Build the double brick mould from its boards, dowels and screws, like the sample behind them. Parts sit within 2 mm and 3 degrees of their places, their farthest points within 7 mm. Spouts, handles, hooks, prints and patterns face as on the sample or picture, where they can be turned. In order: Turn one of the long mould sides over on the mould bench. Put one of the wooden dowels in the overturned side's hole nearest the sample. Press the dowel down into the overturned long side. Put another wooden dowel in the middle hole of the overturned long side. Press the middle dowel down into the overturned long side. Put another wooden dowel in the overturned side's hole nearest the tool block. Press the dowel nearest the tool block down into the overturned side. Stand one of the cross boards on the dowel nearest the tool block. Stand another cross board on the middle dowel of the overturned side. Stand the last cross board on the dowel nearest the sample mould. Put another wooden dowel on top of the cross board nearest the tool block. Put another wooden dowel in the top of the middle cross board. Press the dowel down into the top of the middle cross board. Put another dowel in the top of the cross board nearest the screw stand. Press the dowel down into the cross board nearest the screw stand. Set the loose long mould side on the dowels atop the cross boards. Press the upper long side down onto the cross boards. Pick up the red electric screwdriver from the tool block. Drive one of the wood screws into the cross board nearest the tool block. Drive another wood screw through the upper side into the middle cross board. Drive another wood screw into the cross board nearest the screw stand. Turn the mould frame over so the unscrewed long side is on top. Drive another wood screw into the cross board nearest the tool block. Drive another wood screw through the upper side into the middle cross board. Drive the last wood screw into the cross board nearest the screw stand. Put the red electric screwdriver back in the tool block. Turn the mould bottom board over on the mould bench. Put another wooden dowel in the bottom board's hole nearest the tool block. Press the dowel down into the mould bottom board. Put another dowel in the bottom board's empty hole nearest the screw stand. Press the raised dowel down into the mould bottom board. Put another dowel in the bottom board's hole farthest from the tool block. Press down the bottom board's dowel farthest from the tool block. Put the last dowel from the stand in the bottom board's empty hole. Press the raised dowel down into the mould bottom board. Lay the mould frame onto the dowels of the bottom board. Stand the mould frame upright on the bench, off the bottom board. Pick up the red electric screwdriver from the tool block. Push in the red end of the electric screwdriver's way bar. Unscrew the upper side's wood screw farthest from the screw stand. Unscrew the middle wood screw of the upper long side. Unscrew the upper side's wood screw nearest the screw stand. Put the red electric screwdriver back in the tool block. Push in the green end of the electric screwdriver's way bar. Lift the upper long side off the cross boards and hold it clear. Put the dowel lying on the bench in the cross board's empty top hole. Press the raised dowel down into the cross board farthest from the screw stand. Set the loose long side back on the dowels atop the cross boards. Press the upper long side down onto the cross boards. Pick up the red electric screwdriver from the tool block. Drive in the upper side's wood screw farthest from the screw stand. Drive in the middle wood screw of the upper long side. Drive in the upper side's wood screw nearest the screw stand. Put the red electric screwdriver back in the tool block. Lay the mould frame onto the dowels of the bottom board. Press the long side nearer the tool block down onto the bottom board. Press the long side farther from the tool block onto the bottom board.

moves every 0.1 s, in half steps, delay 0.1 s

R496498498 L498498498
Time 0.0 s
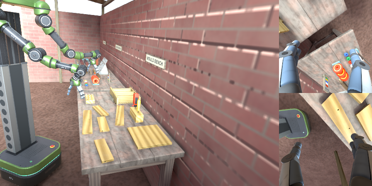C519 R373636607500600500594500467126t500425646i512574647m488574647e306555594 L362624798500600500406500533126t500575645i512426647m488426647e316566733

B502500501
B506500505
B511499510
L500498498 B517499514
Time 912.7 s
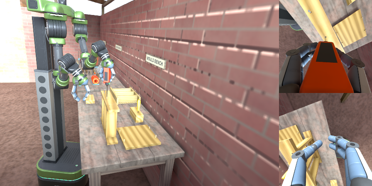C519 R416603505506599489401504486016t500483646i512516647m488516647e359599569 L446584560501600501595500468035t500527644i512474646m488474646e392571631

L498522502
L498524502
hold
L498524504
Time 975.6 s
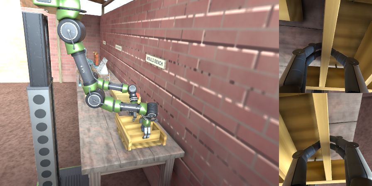C519 R519667514500600499533500406011t500486644i512515646m488515646e440595493 L498667574499600500533500406012t500514644i512486646m488486647e407593594

R496506500 L498508500
R496508500 L498508500
R496510500 L496510502
R496514500 L496514502
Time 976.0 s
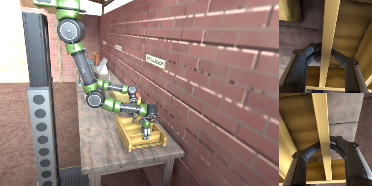C519 R519668514500600500533500406011t500486644i512515646m488515646e440594493 L498669574500600500533500406012t500514644i512486646m488486647e408593594

R496516502 L498516502
R496516502 L498518500
R496516502 L498518500
R496514500
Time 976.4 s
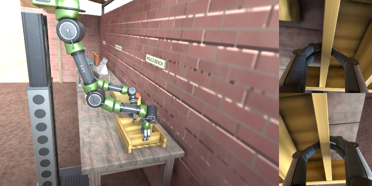C519 R519670514501600500533499406011t500486644i512515646m488515646e441594493 L498670574500600500533500406011t500514644i512486646m488486646e409593594

hold
R496504500 L496506500
R496500502 L496500500
R496498502
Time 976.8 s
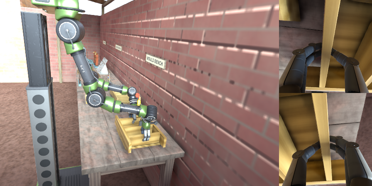C519 R520671514501600500533499406011t500486644i512515646m488515646e442594493 L498671574500600500534500406011t500514644i512486646m488486646e409593594

hold
L496500500
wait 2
R498494500 L498494500
hold
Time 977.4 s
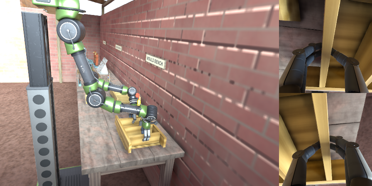C519 R520671514500600500533499406011t500486644i512515646m488515646e441594493 L498671574500600500533500406011t500514644i512486646m488486646e408593594

hold
hold
R496492500 L496492500
hold
hold
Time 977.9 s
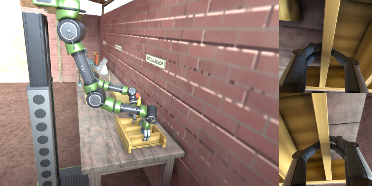C519 R520671513500600500533500406011t500486644i512514646m488514646e441594493 L498671574499600500533500406012t500515644i512486646m488486646e408593594

hold
R496498500t500520491i500480491m500480491 L496498500t500479491i500520491m500520491
Rt500506498i500494498m500494498 Lt500494498i500506498m500506498
Rt500499500i500501500m500501500 Lt500501500i500499500m500499500
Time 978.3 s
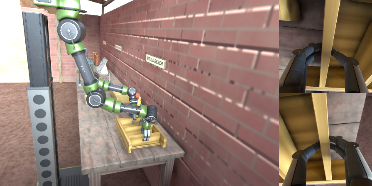C519 R520671513500600500533500406012t500486645i512515646m488515646e441594493 L498671574500600500533500406012t500515645i512486646m488486646e408593594

Rt500498500i500502500m500502500 Lt500502500i500498500m500498500
Rt500497500i500503500m500503500 Lt500503500i500497500m500497500
Rt500496500i500504500m500504500 Lt500504500i500496500m500495500
Rt500493500i500506500m500506500 Lt500507500i500494500m500493500
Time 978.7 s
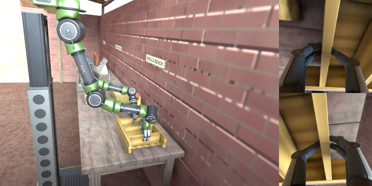C519 R519671513500600500533500406018t500483645i512518646m488518646e441594492 L498671573500600500533500406018t500518645i512483646m488483647e408593594

Rm500504500 Lt500505500
Ri500503500m500503500 Lm500497500
Li500498500
hold
hold
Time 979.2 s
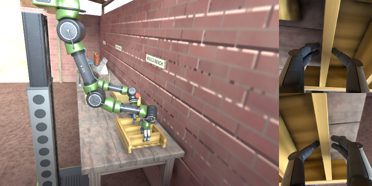C519 R519671513500600500533500406030t500476645i512523646m488523646e441594492 L498671574500600500533500406030t500524645i512477647m488477647e408593594

R498494502 L498494500
R498480502 L498480502
R498460502 L500460502
R498434502 L500432502
R506420508500502500500 L510418501502496496500
